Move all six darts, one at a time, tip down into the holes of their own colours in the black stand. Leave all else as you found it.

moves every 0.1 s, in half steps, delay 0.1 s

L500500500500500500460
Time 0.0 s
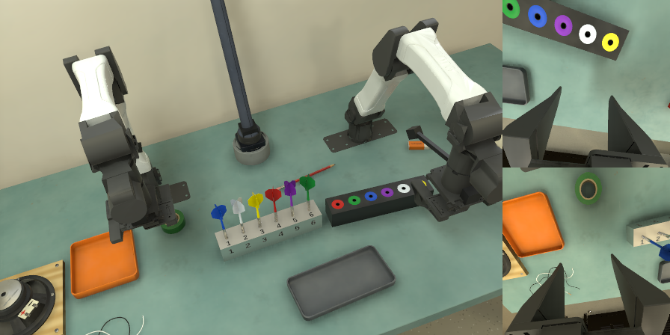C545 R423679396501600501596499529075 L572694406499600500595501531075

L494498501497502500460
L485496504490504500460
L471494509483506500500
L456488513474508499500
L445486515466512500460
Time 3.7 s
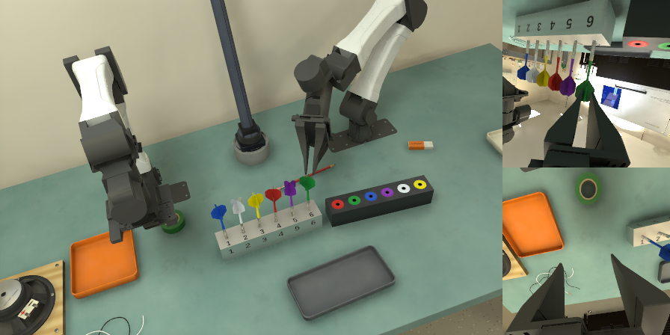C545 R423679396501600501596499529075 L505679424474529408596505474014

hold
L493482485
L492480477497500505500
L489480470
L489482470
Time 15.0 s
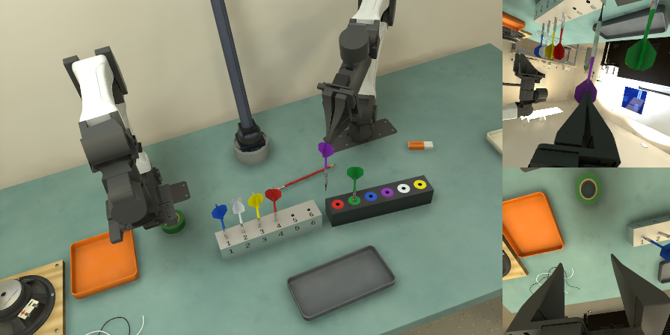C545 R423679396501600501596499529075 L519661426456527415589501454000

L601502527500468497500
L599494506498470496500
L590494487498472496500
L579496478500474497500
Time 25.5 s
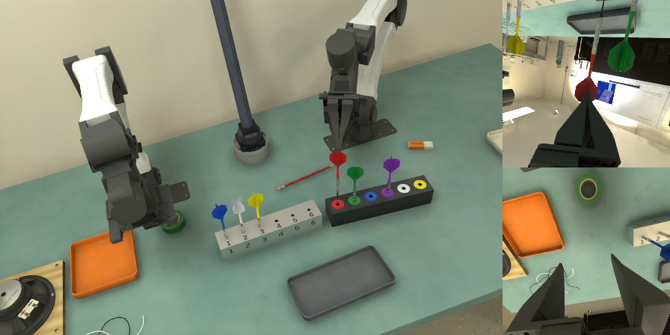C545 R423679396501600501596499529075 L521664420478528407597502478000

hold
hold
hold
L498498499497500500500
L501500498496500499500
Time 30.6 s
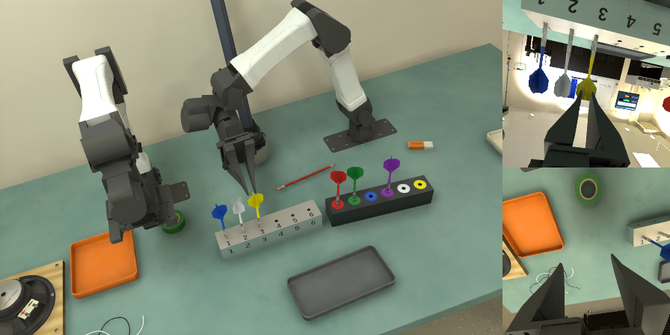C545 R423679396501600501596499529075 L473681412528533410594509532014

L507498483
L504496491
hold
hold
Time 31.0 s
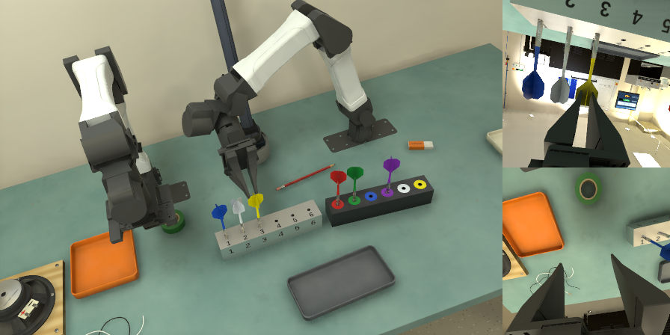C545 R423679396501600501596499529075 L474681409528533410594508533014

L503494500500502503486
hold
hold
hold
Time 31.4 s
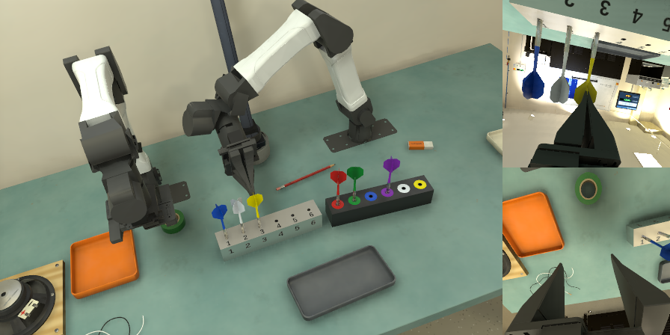C545 R423679396501600501596499529075 L474681409528533410594508532000

L501492498
L502474501
L502452501
L502428501
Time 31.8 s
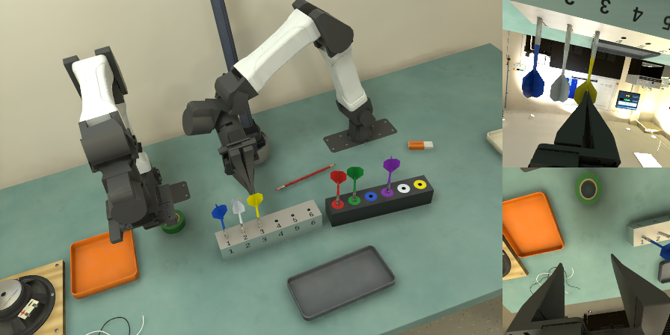C545 R423679396501600501596499529075 L474680409528533410594508532000

L503418502
L503428502502500504500
L502448501502500501500
L500466503502500501500
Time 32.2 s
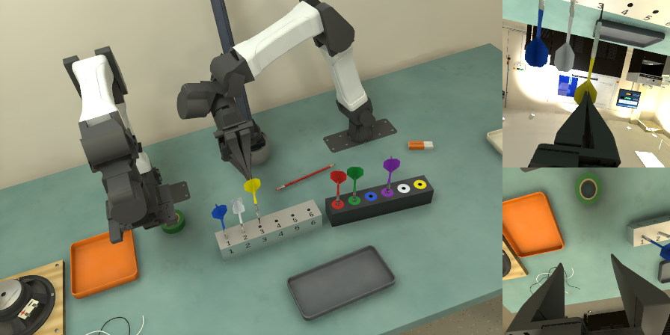C545 R423679396501600501596499529075 L474668409528534410595507532000

hold
hold
hold
L514496508
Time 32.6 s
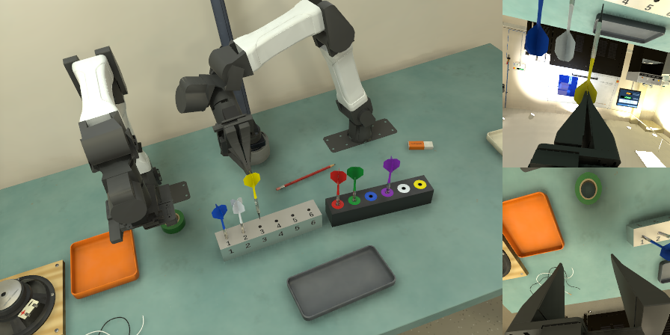C545 R423679396501600501596499529075 L474665409528534410595507532000

L535494517500502503500
L561492531499506502500
L582490540499508502500
L598492549499510504500
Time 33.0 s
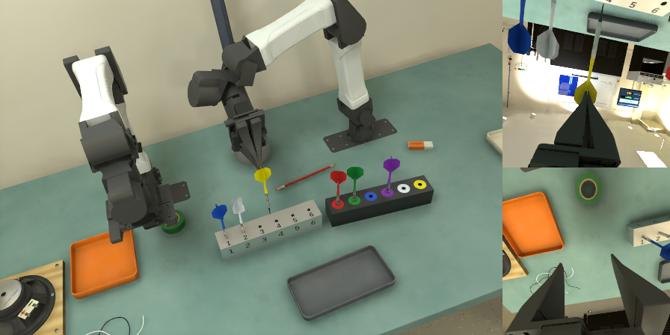C545 R423679396501600501596499529075 L482665413526533409595506530000

L606496555499510504500
L610502553500512503500
L610506545500512500500
L608504544500512500500
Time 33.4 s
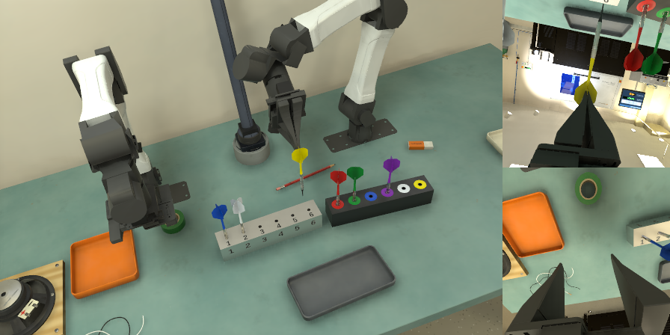C545 R423679396501600501596499529075 L503663423520532407597508523000

L607502543500512500500
L611502537500512500500
L620506528498512499500
L621504519498512496500
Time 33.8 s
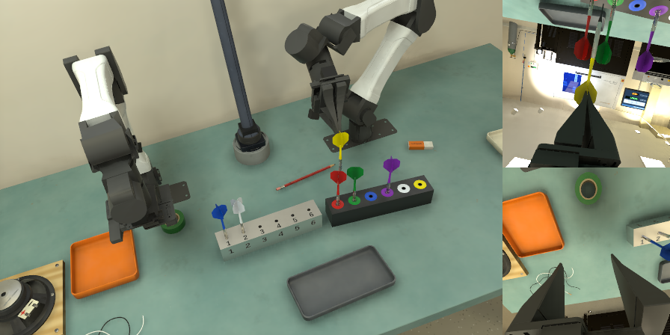C545 R423679396501600501596499529075 L526662431514530406598508517000

L619504515497514493500
L616500508498514489500
L614496502498512486500
L608494488499512487500
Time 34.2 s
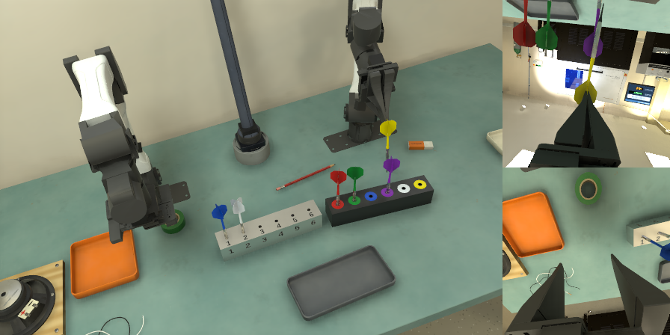C545 R423679396501600501596499529075 L552662433510527404599501511000

L607494480501512491500
L590510480504510498500
L566520490504506501500
L534516497498504496500
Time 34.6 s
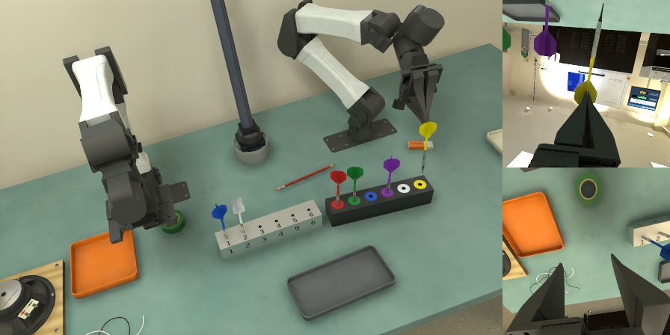C545 R423679396501600501596499529075 L570665430503530405600497503000

L516520499496502495500
L507524497497500498500
L504518498
hold
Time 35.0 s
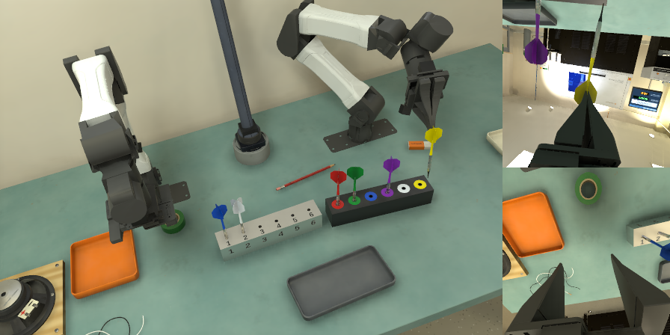C545 R423679396501600501596499529075 L573668430502529404600495501000

L501502496
hold
hold
L495494489500496503500
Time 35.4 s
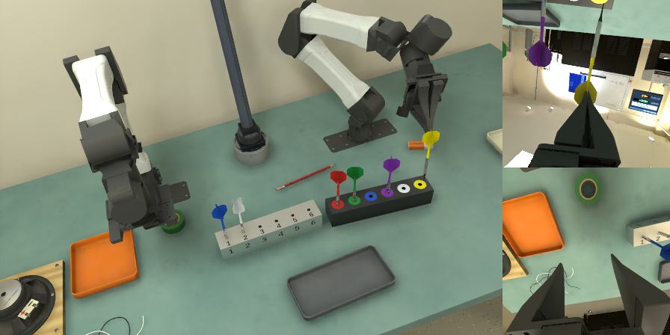C545 R423679396501600501596499529075 L572668430501528404600494499000

L488488482501498506500
L489486485
L500482493500496500500
hold
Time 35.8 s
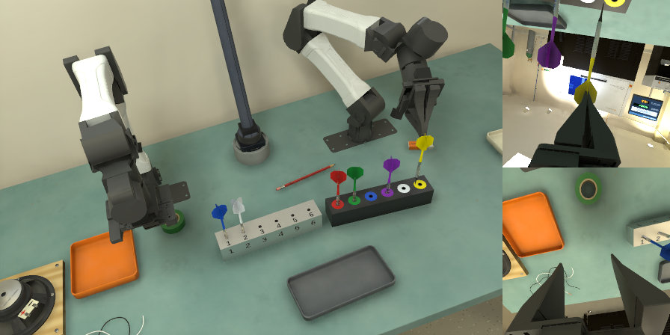C545 R423679396501600501596499529075 L570668428500530405600498500000

hold
hold
L512494504500500497500
L519496508
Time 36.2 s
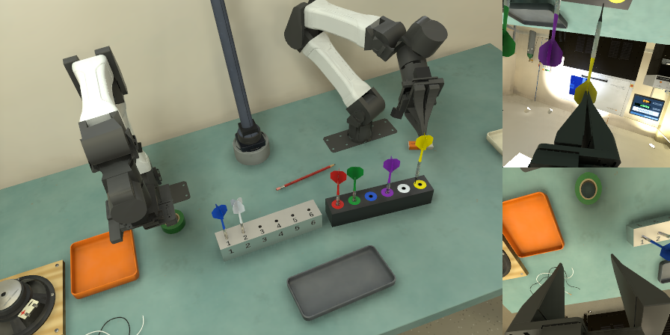C545 R423679396501600501596499529075 L570668428500530405600498500000

L514494508
L507492505
hold
hold
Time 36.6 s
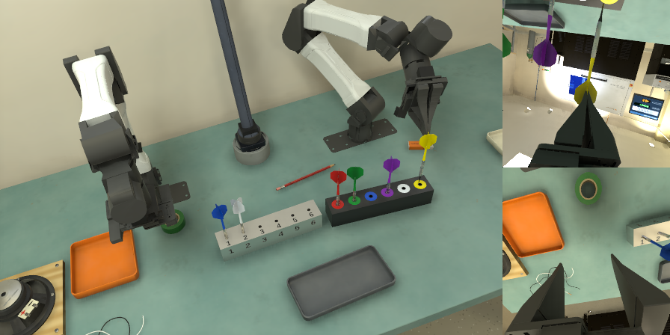C545 R423679396501600501596499529075 L573668429501530405600497500000

hold
L500496500
L500498503
L502500501501500498500
L502502501
hold
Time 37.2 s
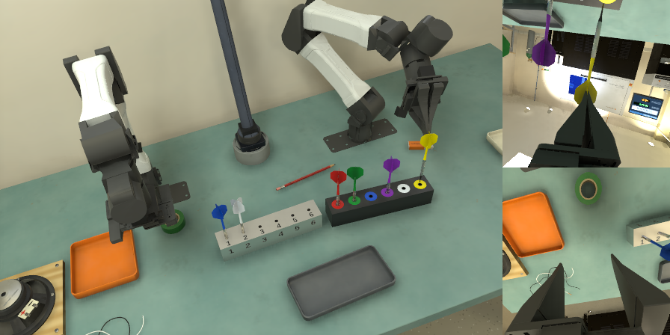C545 R423679396501600501596499529075 L573668429501529404600496500000

hold
L499506502
L499510502500500497500
L500520500
L503524500
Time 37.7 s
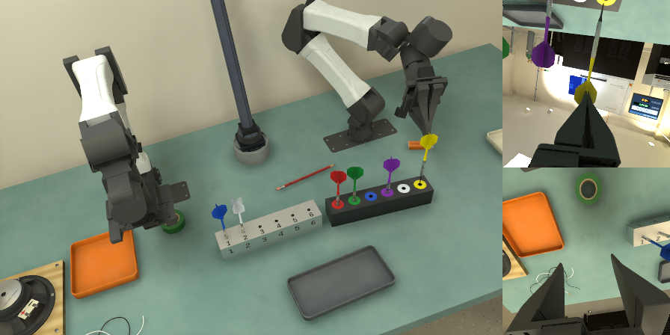C545 R423679396501600501596499529075 L573669430502529404600495500000

L503528500
L501532498500498497500
L501540498
L503542500
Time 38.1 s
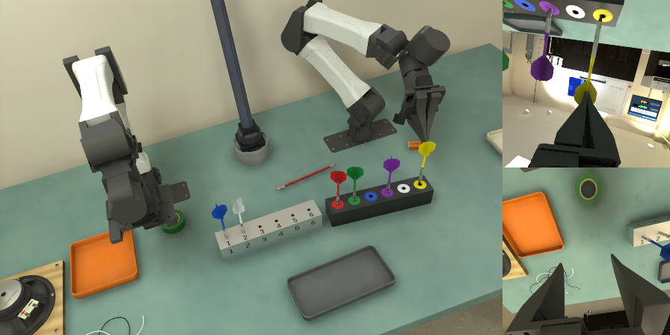C545 R423679396501600501596499529075 L573675430502530405600496501000

L503538500
L503530500
L503518500
hold
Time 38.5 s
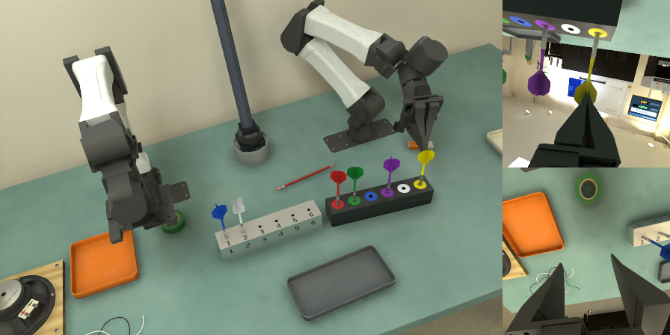C545 R423679396501600501596499529075 L573680430502530405600495501000

hold
L500512500499500502514
hold
hold
L501504498500500500500
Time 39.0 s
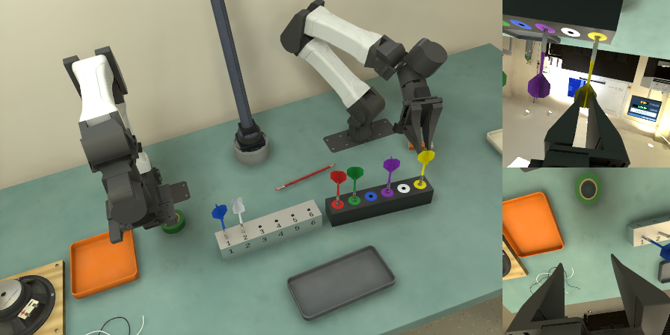C545 R423679396501600501596499529075 L573681430502530405600495501014

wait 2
L501484506500500500500
L498468510500502500500
L484448516498506499500
L466440513497508498500
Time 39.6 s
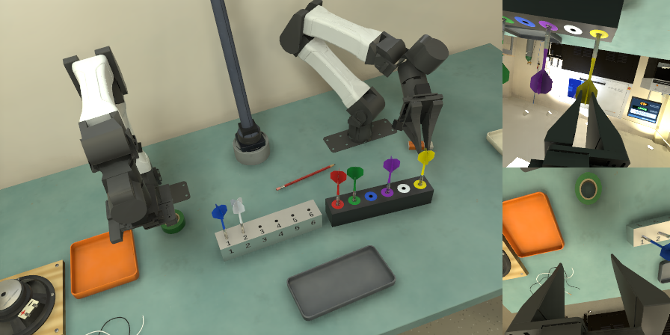C545 R423679396501600501596499529075 L573679431501531405600496500014

L440448502494510498500
L415466489496510502500
L395486482498512506500
L386498481499512509500
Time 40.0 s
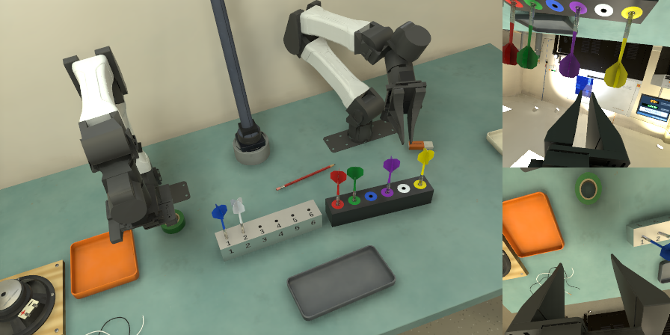C545 R423679396501600501596499529075 L560670430495528404600496493014

L386508481503514510500
L385518483506516509500
L382518483505514506500
L377516484502514504500
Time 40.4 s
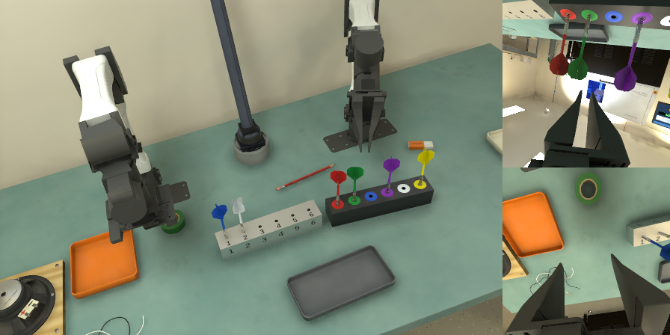C545 R423679396501600501596499529075 L537671427484528405599503484014

L374506487499516504500
L378498490497516505500
L377500487498516503500
L375500480498518503500
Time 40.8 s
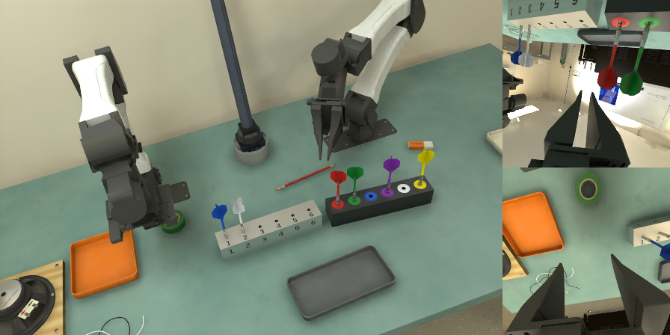C545 R423679396501600501596499529075 L513673425474528407597506475014

L376500471498516503500
L377504467498516503500
L379504471498518503500
L382502473500520503500
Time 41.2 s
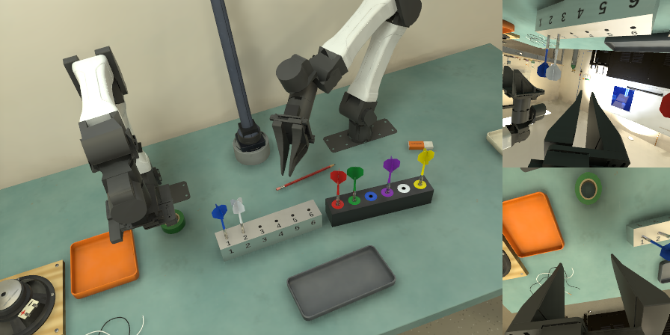C545 R423679396501600501596499529075 L490675420465527411593505465014

L396504474499516502500
L414504473499514502500
L438504474
L455500473499506502500
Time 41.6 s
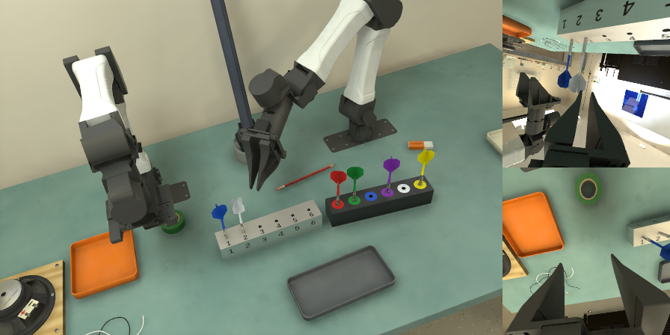C545 R423679396501600501596499529075 L473677415457528414590506457014

L469496481
L481492489
hold
hold
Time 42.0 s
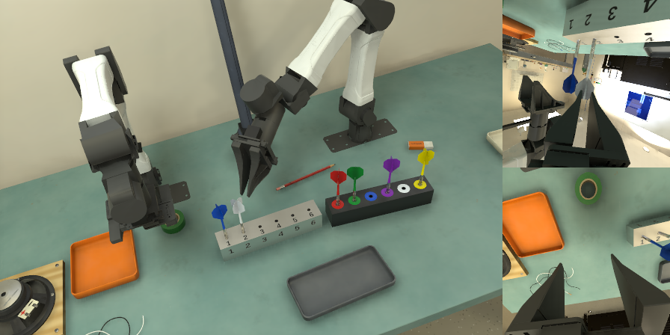C545 R423679396501600501596499529075 L469678412456528415589506456014

hold
L488490486496502502500
L483490479
L482490470
L483490469
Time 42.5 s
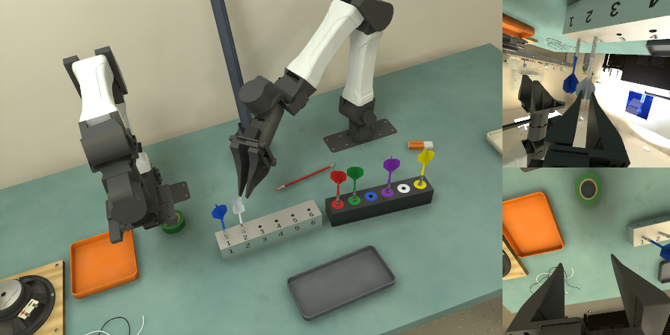C545 R423679396501600501596499529075 L468678410456527415589505455014

L485488472
L487490481
L488490486
hold
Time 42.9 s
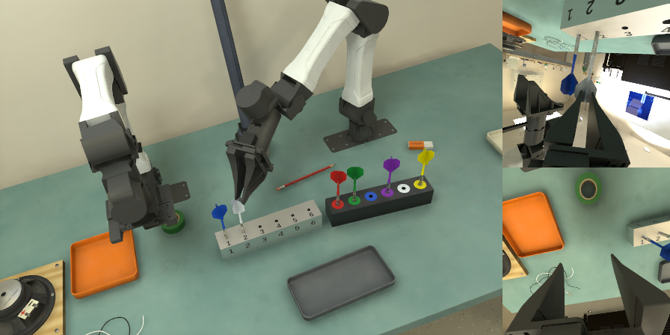C545 R423679396501600501596499529075 L466677407456527415589505455014

hold
L495492494498502503486
hold
hold
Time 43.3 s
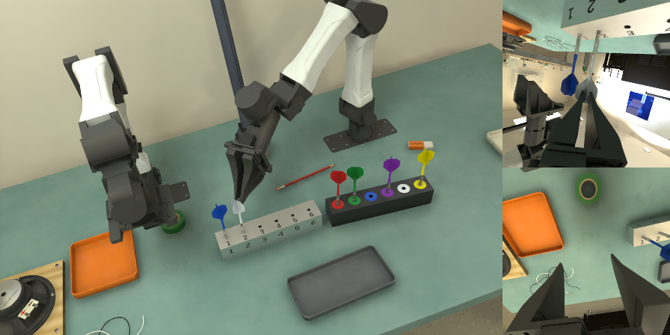C545 R423679396501600501596499529075 L466677406456527415589506455000

hold
L493490495
L494476498499502502500
L494460501
L499436502
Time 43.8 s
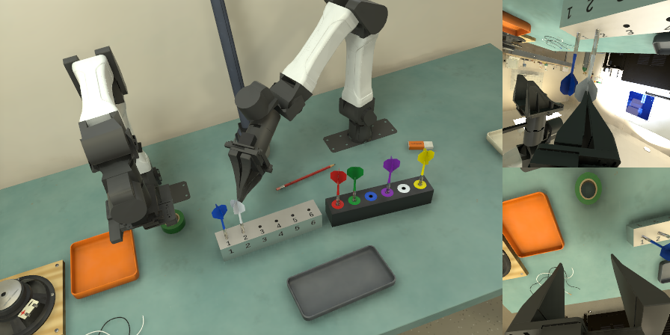C545 R423679396501600501596499529075 L466677406456527415589505455000

L503418502
L502414504
L500426503
L499452502
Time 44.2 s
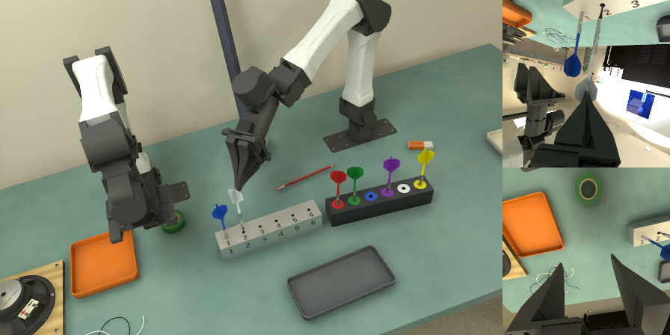C545 R423679396501600501596499529075 L466666406456528415589505455000

L499472502
hold
hold
L517490507500498500500
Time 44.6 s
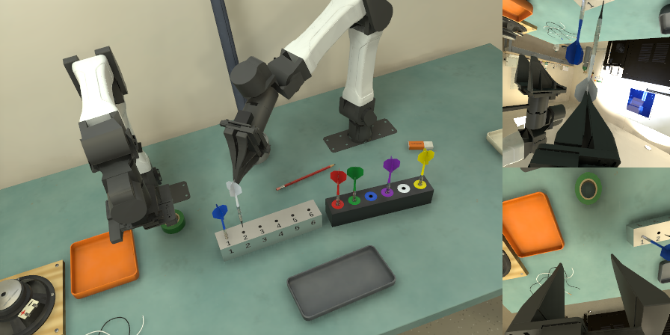C545 R423679396501600501596499529075 L466663406456528415589505455000

L535496513501494498500
L559494524501492498500
L579492534501490498500
L596496541503486500500
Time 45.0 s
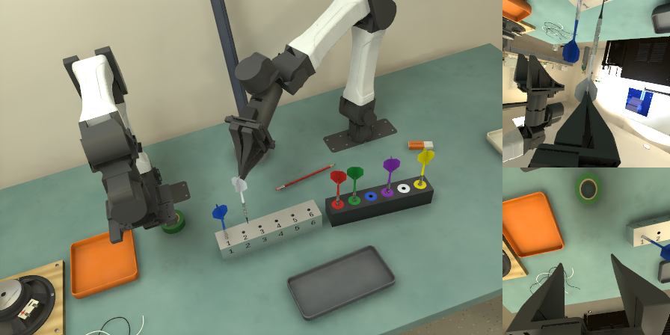C545 R423679396501600501596499529075 L471662408458528414590505457000

L605500545503484500500
L613506545501484498500
L617508546501486498500
L615512544502486497500
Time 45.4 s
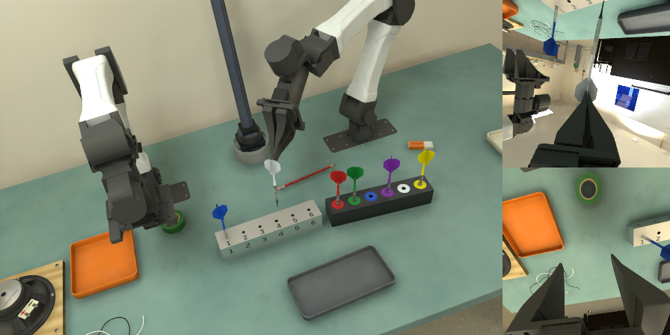C545 R423679396501600501596499529075 L490660417465528411593505465000

L610514545504486498500
L606516548502490497500
L606514548502492497500
L606512540502492494500
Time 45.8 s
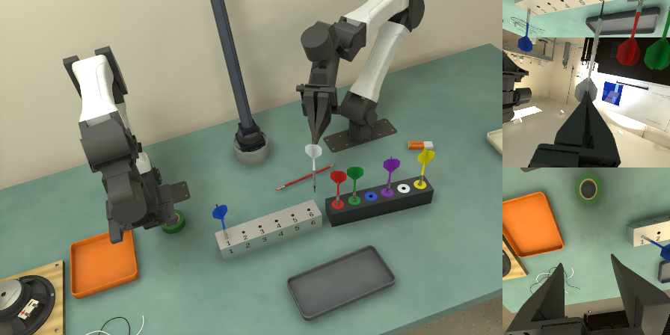C545 R423679396501600501596499529075 L512660425474528408596505474000

L608510534502492494500
L611502529500492493500
L611494527497490493500
L606500523501492491500
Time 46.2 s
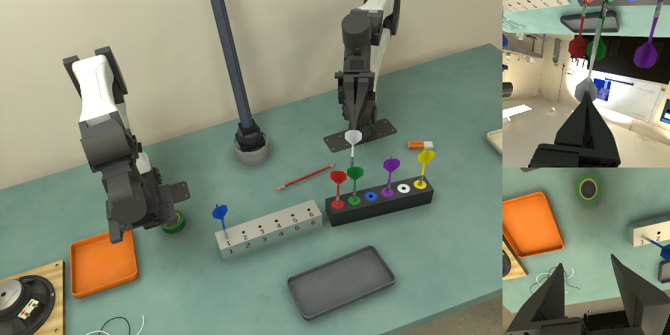C545 R423679396501600501596499529075 L534659431482527405598502482000

L596506516506492492500
L588496493501492496500
L576488472495492497500
L558500463497490498500
